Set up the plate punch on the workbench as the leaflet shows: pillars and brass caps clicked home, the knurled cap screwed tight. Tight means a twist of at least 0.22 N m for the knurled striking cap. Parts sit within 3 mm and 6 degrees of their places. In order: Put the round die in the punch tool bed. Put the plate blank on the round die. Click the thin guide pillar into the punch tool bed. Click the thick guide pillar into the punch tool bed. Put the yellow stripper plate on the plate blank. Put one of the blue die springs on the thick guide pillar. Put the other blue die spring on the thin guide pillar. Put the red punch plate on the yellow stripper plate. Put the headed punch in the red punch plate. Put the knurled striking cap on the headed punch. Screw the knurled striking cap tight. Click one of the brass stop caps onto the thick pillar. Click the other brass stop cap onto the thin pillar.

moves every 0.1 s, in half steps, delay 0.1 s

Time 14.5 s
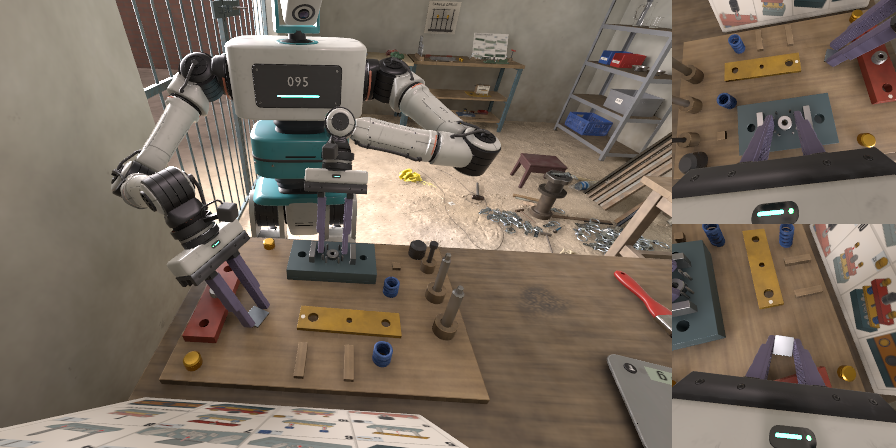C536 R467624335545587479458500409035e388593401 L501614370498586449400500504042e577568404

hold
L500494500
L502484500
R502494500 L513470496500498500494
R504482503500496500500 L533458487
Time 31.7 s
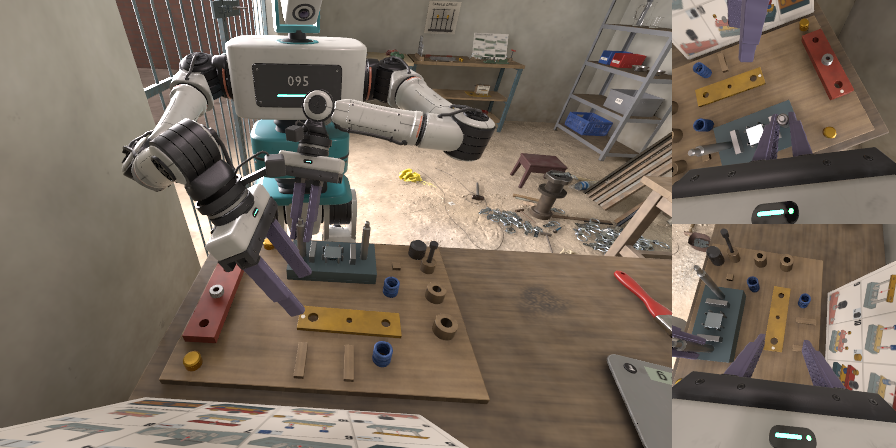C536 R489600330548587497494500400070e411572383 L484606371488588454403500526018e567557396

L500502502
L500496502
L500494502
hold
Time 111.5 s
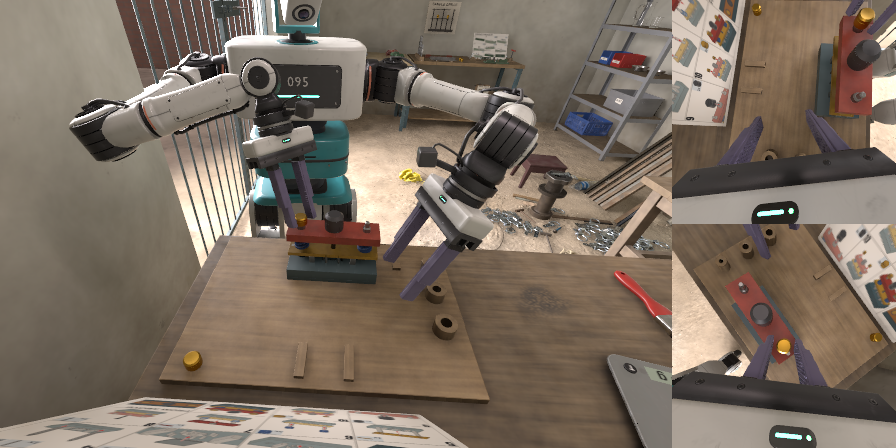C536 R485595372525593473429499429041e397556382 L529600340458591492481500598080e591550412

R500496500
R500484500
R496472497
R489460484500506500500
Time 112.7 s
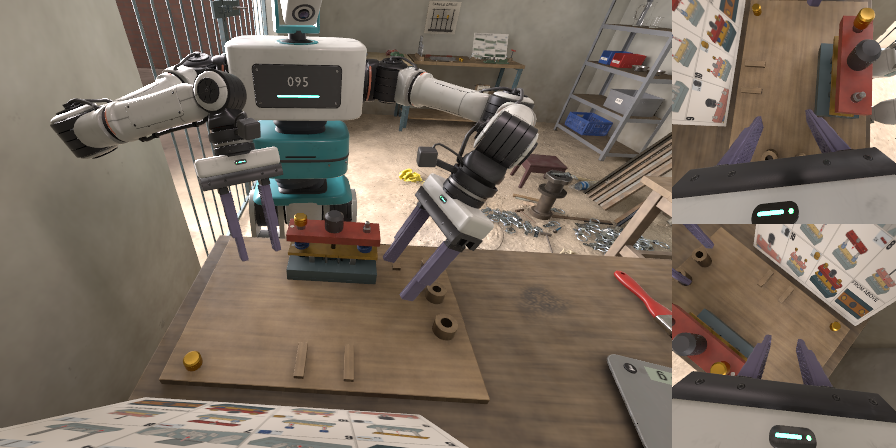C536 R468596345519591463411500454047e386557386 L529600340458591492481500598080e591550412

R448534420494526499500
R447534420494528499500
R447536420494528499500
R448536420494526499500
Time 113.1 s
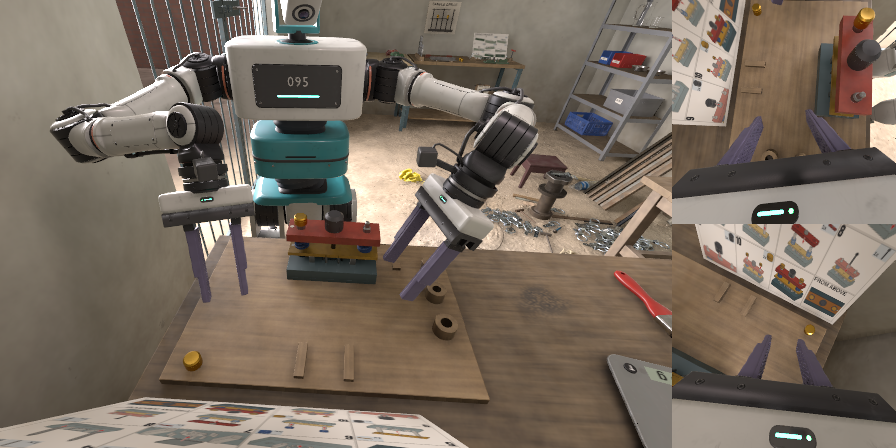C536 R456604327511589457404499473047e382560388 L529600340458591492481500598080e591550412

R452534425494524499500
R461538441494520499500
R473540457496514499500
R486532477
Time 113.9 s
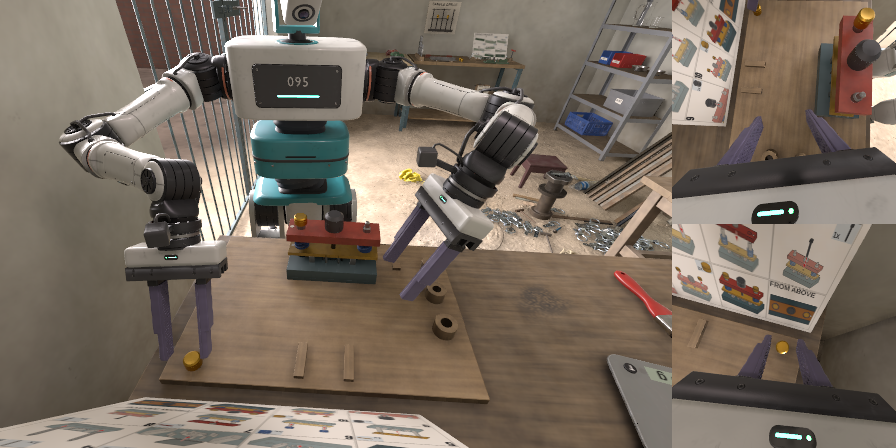C536 R445616311504588452400500491047e383565389 L529600340458591492481500598080e591550412

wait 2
R500508500
R502516500
R502524502502500500500
R502528502
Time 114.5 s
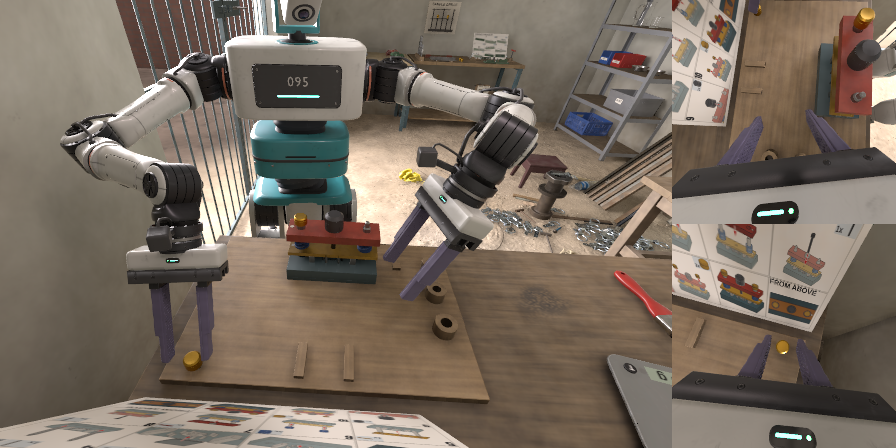C536 R445618311504588452400500491047e383566389 L529600340458591492481500598080e591550412

R500526500
R500518500
hold
hold
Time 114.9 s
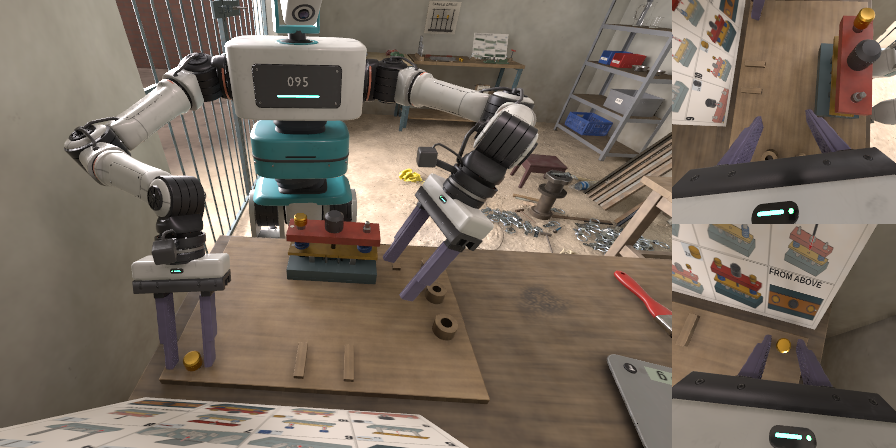C536 R445623311504588453400500491047e383568390 L529600340458591492481500598080e591550412

R500500500500500500468
hold
hold
hold
hold
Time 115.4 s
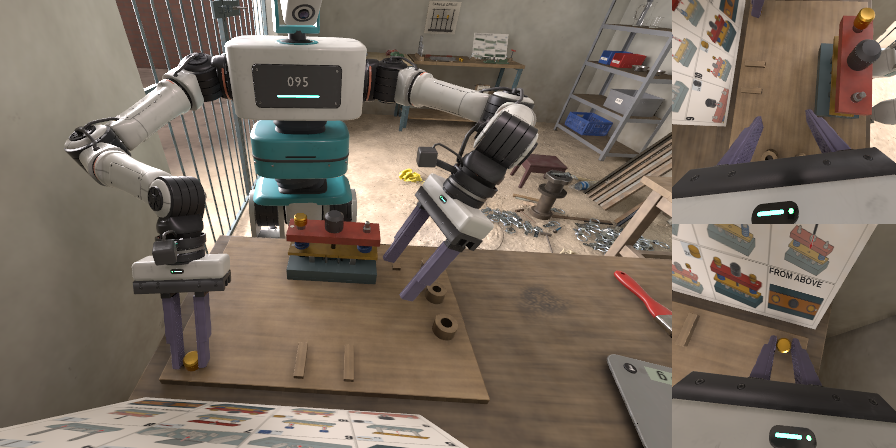C536 R445623311504588453400500491026e383568390 L529600340458591492481500598080e591550412

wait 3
R504490503500498500500
R511476508500494500500
R529460521500488500500
R547452536500484500500
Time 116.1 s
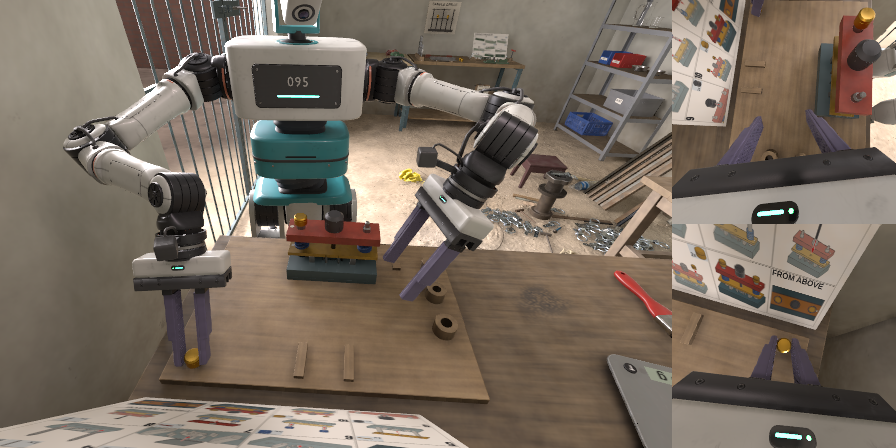C536 R446621312505588453401500489026e383567389 L529601340458591492481500598080e591550412

R565452549500482500500
R573458559502482500500
R579464562502480500500
R579466562500480500500
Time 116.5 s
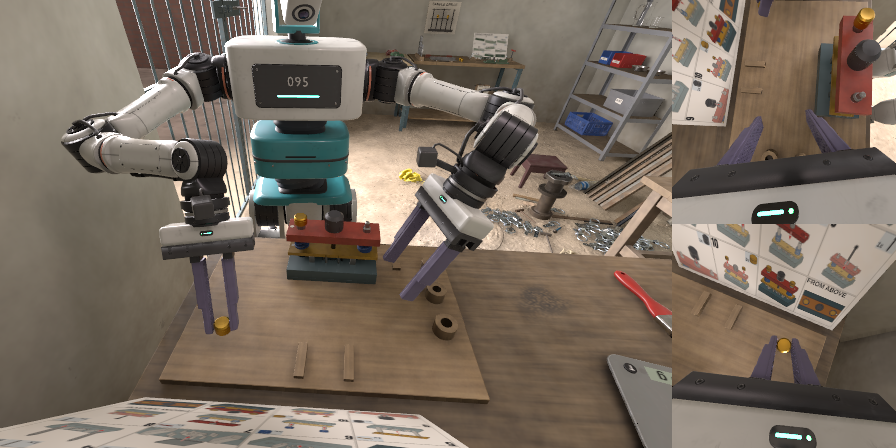C536 R459611322511588454403500476026e386564387 L529600340458591492481500598080e591550412

R578466564500480498500
R578466564502480498500e537482484
R579466562502480500500
R579466562500480500500
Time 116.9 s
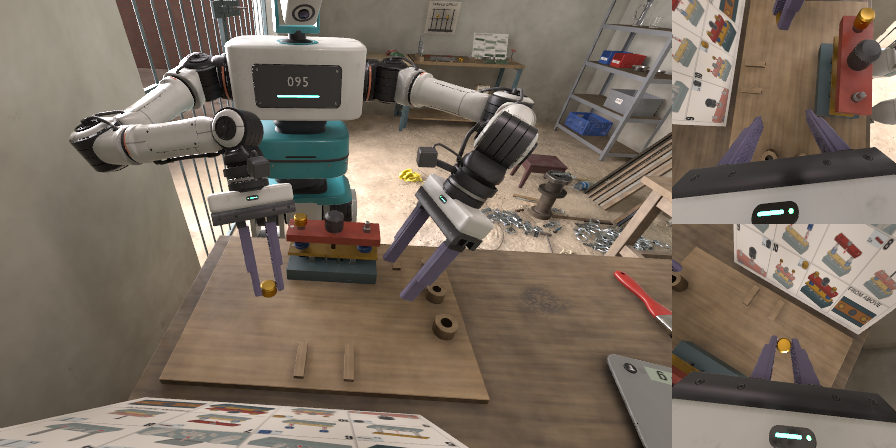C536 R476604336518588456408500462026e393562384 L529600340458591492481500598080e591550412

R578466564500480500500
R577464564500482500500
R578466564500482500500
R578466564500480498500
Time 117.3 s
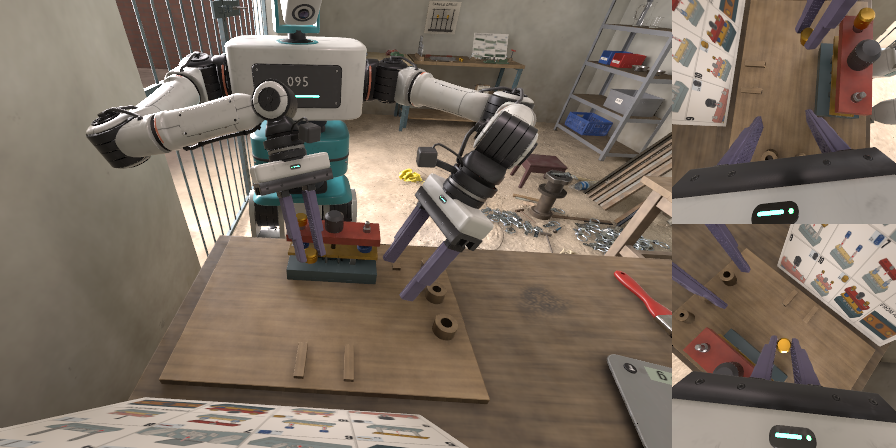C536 R494596350524588459414500449026e405558381 L529600340458591492481500598080e591550412

R578466564500480498500
R577470562500480500500
R570480556500480500500
R557490548500482498500
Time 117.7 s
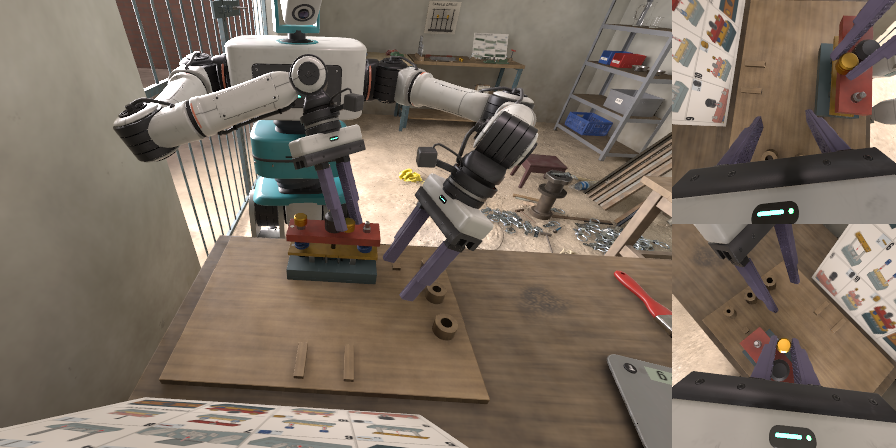C536 R511589363530588463423499437026e420553379 L529600340458591492481500598080e591550412

R534504528500488498500
R514512511500494500500
R504510503
hold
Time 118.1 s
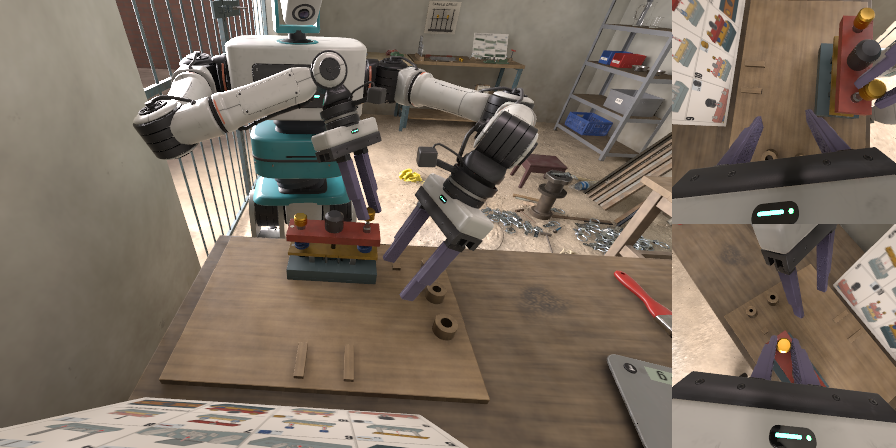C536 R519589370533588466429499430026e426553380 L529600340458591492481500598080e591550412

hold
R500500500
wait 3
R500506500
R498512500
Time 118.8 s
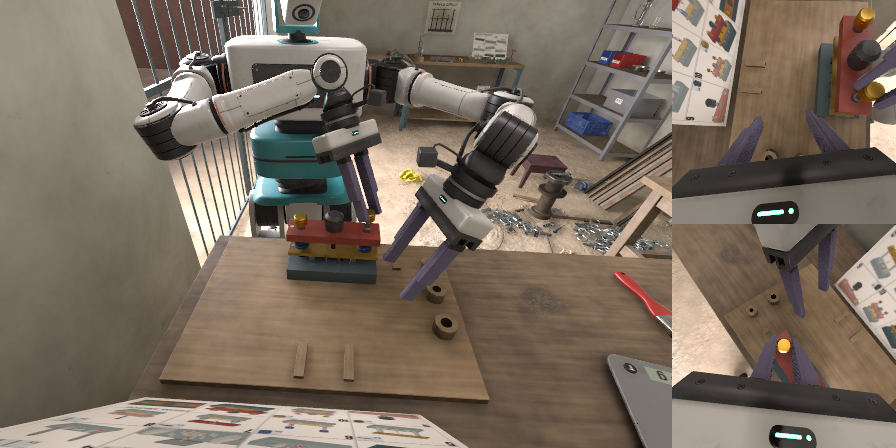C536 R519590370533588466429500430026e426553380 L529600340458591492481500598080e591550412

R498516500
R500518500
R500520500
R500520500
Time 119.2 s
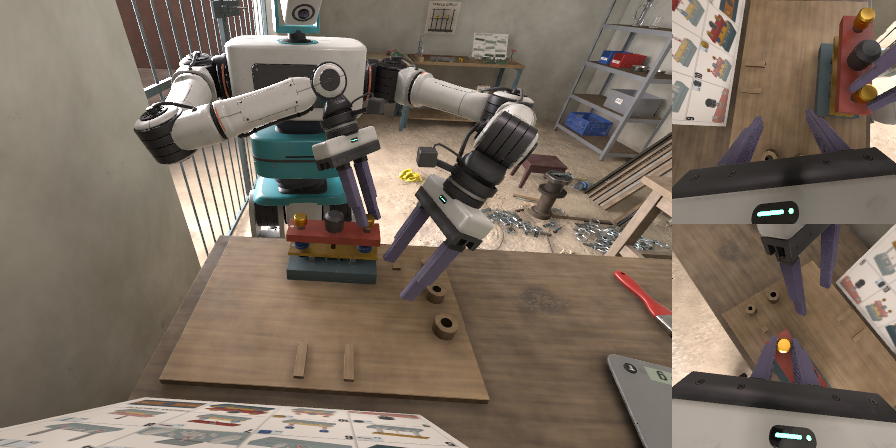C536 R519594370533588466429500430026e426555380 L529600340458591492481500598080e591550412

R500516500
R500522500
R500522500
hold
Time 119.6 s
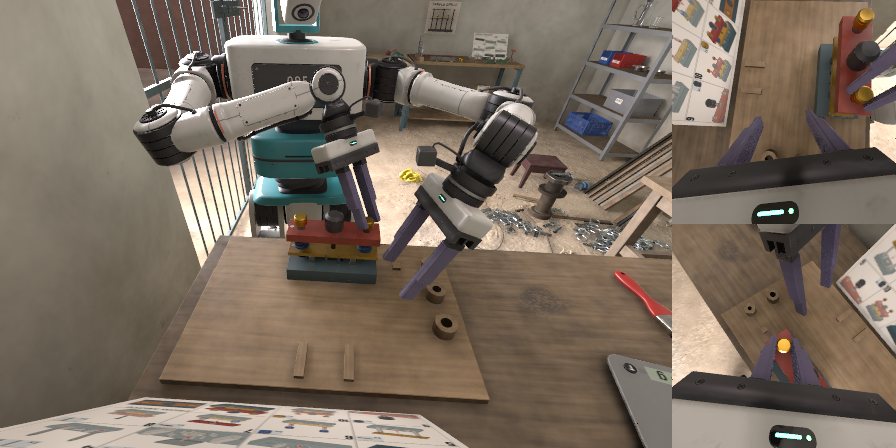C536 R519594370534587465429500430026e425556380 L529600340458591492481500598080e591550412

R500516500
R500510500
R500502500
R500498500
R500496500
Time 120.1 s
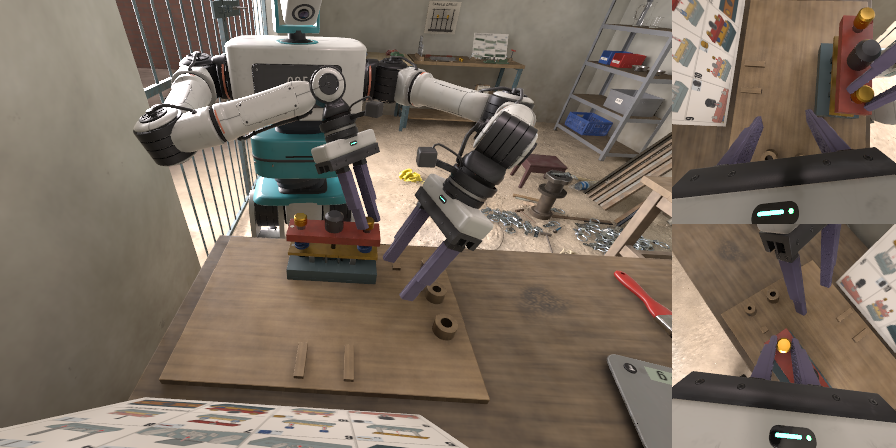C536 R519594370534588465429500430026e425556380 L529601340458591492481500598080e591550412

hold
hold
R500496500500500500515
hold
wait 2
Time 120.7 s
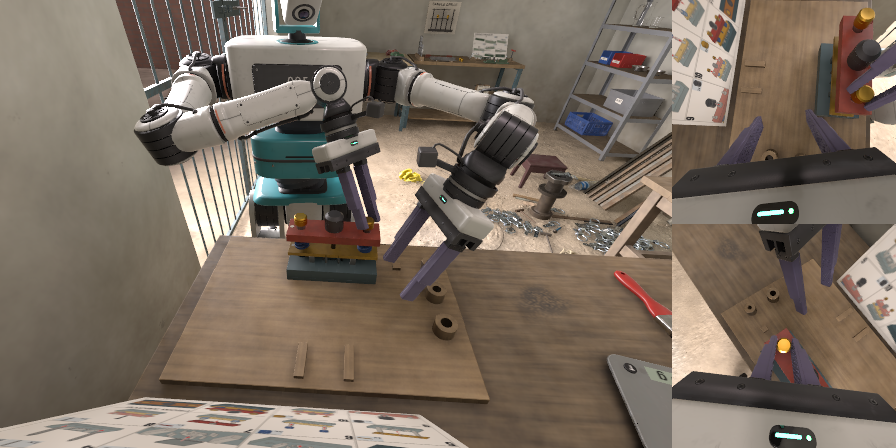C536 R519594370533588466429500430026e426556380 L529600340458591492481500598080e591550412

hold
hold
R500496502
R498486502
R486472500500500500539
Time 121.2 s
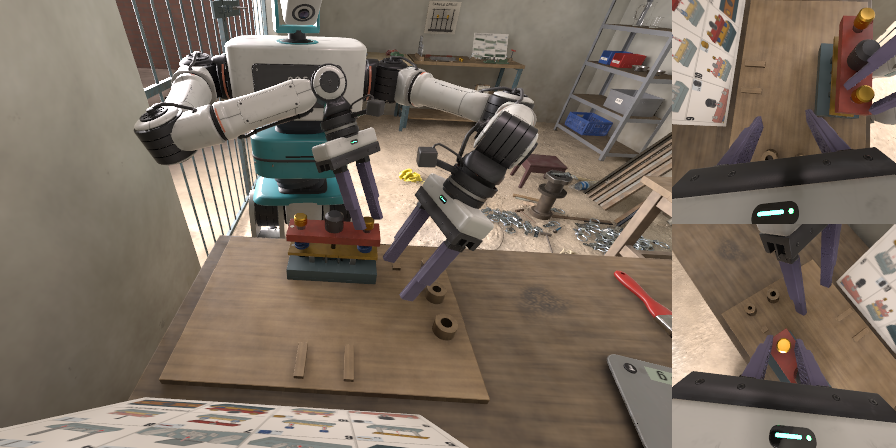C536 R519593370533588466429500430041e426555380 L529600340458591492481500598080e591550412

R464462500
R441462500502500502500
R419470501503500505500
R409478501505500505500
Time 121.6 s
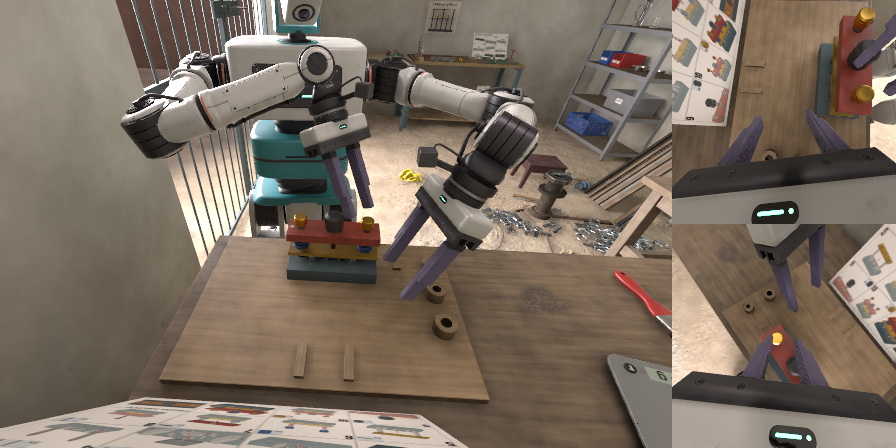C536 R512586370533588466429500430041e420552379 L529600340458591492481500598080e591550412

R405480500505500505500
R405480500505500505500
R405480500505500505500e414486514
R404480502505500505500e410470519
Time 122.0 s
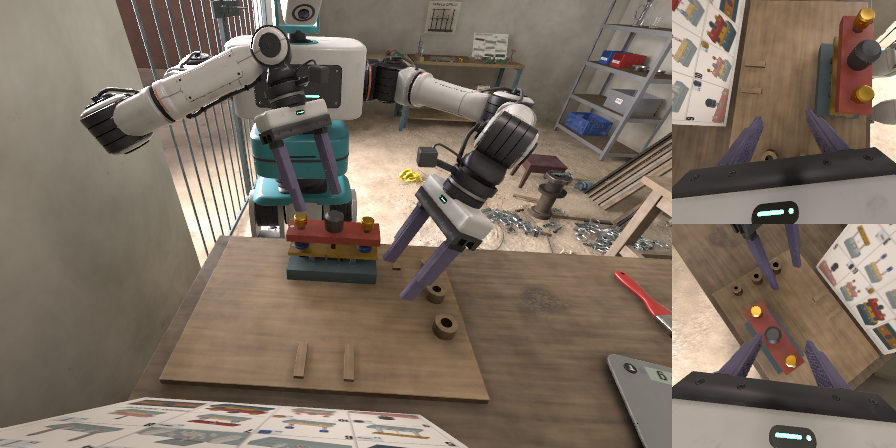C536 R491581371531590469429500430080e403551380 L529600340458591492481500598080e591550412

R404478502503500505500
R411480501503500505500
R421482501505500505500
R437488502
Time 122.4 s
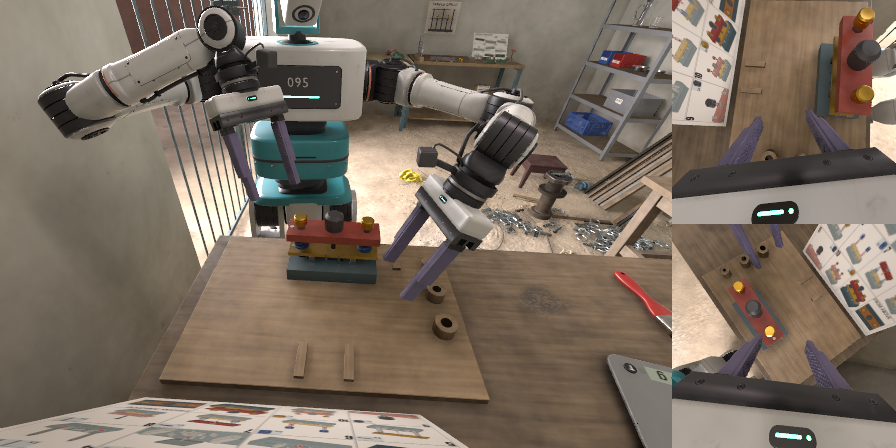C536 R471576371528591471429500429080e384547386 L529600340458591492481500598080e591550412

R457492501
R476496500502500502500
hold
hold
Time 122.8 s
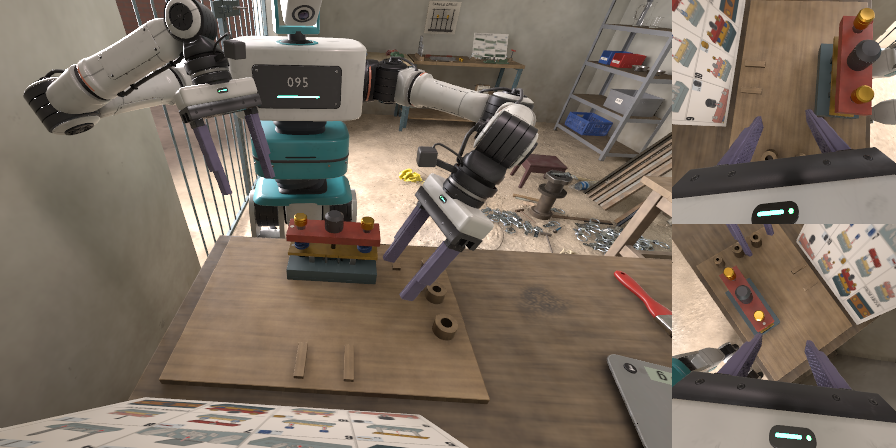C536 R461574371527592473429500429080e376547390 L529600340458591492481500598080e591550412

hold
hold
hold
hold
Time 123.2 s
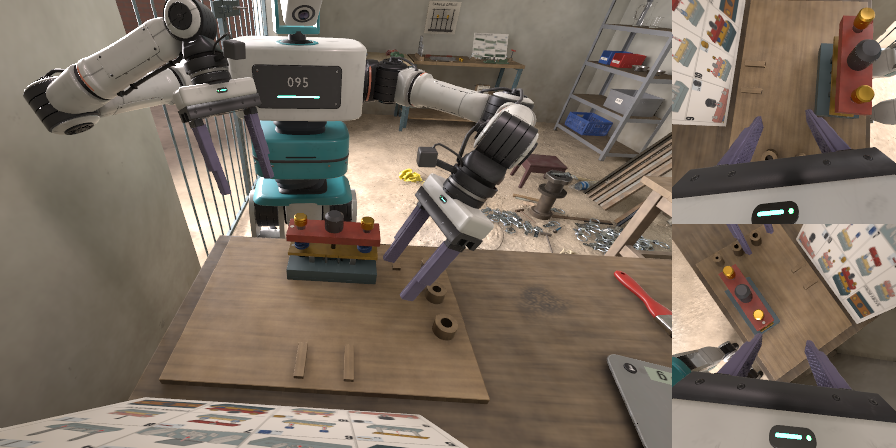C536 R461574371527593473429500429080e376547390 L529600340458591492481500598080e591550412

hold
hold
hold
hold
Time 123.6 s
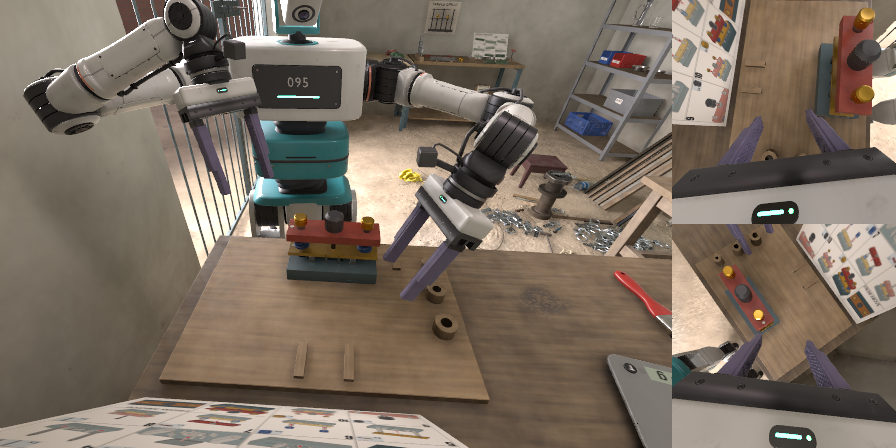C536 R461574371527593473429500429080e376547390 L529600340458591492481500598080e591550412

hold
hold
hold
hold
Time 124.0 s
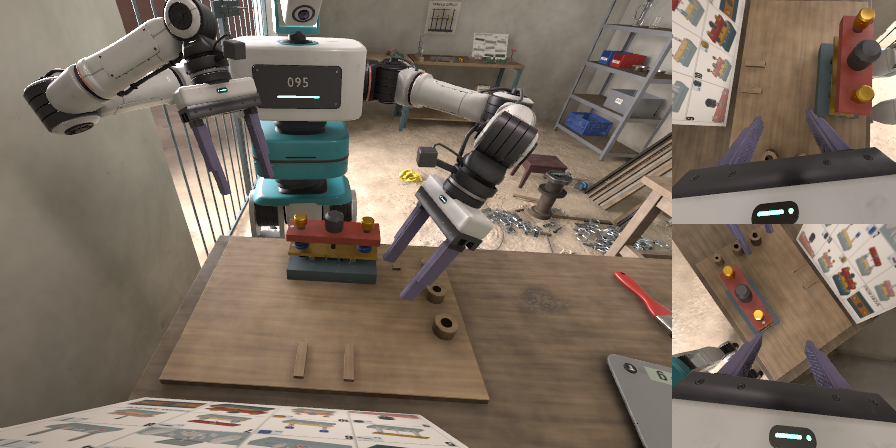C536 R461574371527593473429500429080e376547390 L529600340458591492481500598080e591550412

done
